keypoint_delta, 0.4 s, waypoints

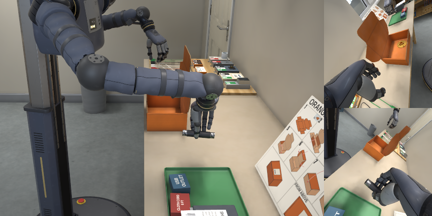R 123 525 1029, 0 100 0, -2 0 100, 15, tips 16 32 124, 21 63 125, 4 62 125, -12 60 122, -27 59 109. L -22 468 1687, 0 100 1, -72 0 70, 38, tips 15 -20 124, 21 -74 125, 4 -74 125, -13 -74 122, -27 -76 109. Base. Camera 1505, 1 40 92, 100 -3 0

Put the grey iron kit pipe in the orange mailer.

R431500629500499514500499485t498520493i499488496m501494498r500495498l500501500 L500500500503500497496500504t500500500i500499500m500500500r500500500l500500500 B500500500
